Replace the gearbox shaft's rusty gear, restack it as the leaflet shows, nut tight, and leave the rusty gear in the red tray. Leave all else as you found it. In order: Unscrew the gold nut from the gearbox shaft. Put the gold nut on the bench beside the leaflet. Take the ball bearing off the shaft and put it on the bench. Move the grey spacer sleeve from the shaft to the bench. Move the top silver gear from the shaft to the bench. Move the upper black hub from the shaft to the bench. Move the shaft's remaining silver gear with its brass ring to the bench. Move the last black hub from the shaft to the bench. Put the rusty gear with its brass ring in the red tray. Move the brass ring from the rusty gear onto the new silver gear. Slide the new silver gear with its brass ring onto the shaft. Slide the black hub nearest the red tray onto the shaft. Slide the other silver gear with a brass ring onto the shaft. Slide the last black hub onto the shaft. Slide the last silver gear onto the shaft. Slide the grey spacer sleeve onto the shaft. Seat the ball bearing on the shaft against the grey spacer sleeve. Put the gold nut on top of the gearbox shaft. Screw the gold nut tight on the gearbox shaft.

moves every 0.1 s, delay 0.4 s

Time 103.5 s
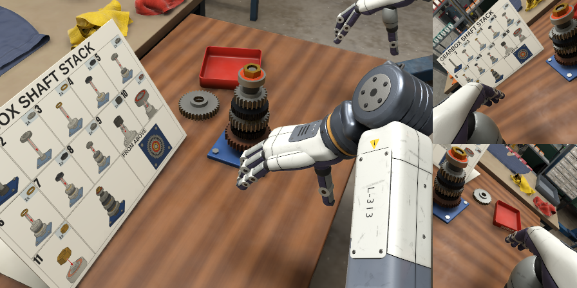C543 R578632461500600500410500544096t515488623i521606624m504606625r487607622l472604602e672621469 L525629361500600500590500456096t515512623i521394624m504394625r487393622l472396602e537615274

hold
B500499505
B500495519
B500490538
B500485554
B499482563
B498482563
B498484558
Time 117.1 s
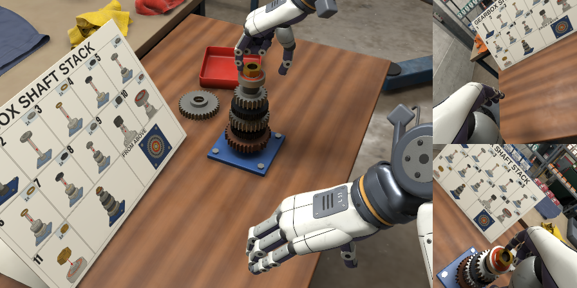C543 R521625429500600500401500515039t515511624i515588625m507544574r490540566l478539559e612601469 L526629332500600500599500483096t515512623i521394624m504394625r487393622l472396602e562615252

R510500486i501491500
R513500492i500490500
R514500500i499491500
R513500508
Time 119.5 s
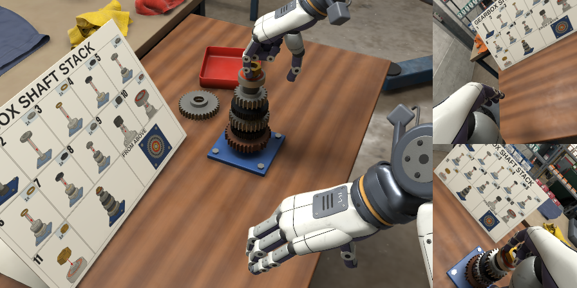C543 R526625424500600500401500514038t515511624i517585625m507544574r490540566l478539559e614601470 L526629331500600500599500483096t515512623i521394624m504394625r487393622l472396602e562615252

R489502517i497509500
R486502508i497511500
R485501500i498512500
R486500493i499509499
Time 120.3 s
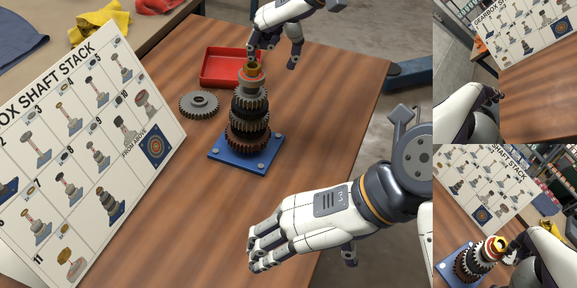C543 R524625433500600500401500515037t515511624i513584625m507544574r490540566l478539559e615602471 L526629332500600500599500483096t515512623i521394624m504394625r487393622l472396602e562615252

R509500487i502493500
R512499494i501493501
R514500501i501494501
R513500508
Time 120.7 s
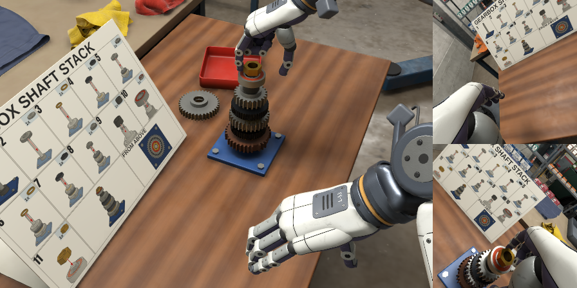C543 R521625427500600500401500515040t515511624i514589625m507544574r490540566l478539559e611601468 L526629332500600500599500483096t515512623i521394624m504394625r487393622l472396602e562615252

R511500514i499497500
R506500519
R500501522i498503500
R494502520i497507500
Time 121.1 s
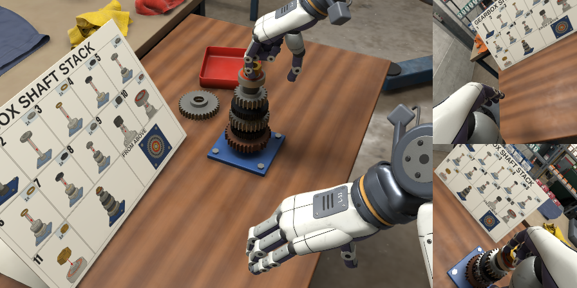C543 R526624424500600500401500514036t515511624i518580626m507544574r490540566l478539559e614602470 L526629331500600500599500483096t515512623i521394624m504394625r487393622l472396602e562615252

R489502515i497511500
R486502507i497512500
R485500499i499509500
R486499493i500505500
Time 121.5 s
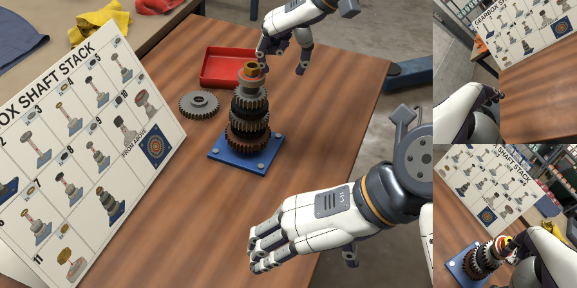C543 R528624432500600500401500515032t515511624i516573625m507544574r490540566l478539559e618602473 L527629332500600500599500483096t515512623i521394624m504394625r487393622l472396602e562615252

R489499488
R493500488i502499500
R497500493i502498500
Ri502496500
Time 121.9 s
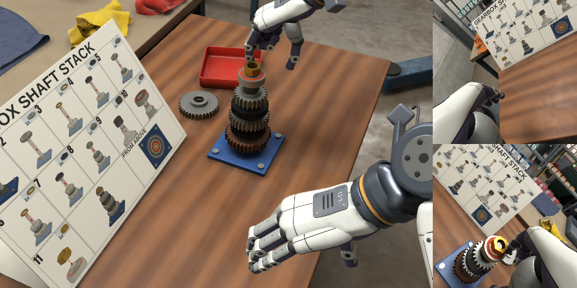C543 R524625433500600500401500515039t515511624i512587625m507544574r490540566l478539559e615602471 L526629332500600500599500483096t515512623i521394624m504394625r487393622l472396602e562615252

R500500500i501495500
Ri501494500
Rt500504500i501499500
R496499501i500499500
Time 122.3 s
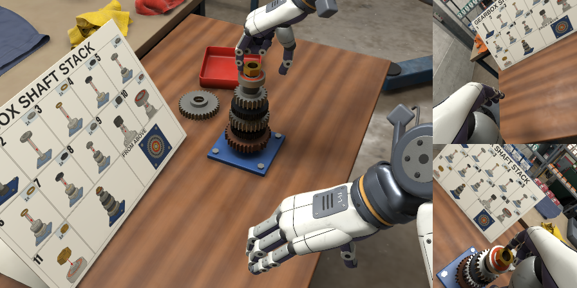C543 R521625429500600500401500515039t515511624i514587625m507544574r490540566l478539559e612602469 L526629332500600500599500483096t515512623i521394624m504394625r487393622l472396602e562615252

R491498501t500504500
R487498502t500503500i499500500
R487498501t500503500
R492499501t500499500i500498500
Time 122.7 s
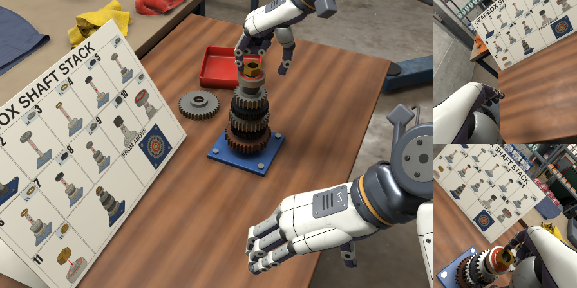C543 R520625429500600500401500515036t515514624i515587625m507544574r490540566l478539559e612602469 L526629332500600500599500483096t515512623i521394624m504394625r487393622l472396602e562615252

Rt500505499i501490500m500500499r500500499
R500500500t500502500i501495500m499500500r500500501
Ri500494500
Rt500501500i500496500r500500501
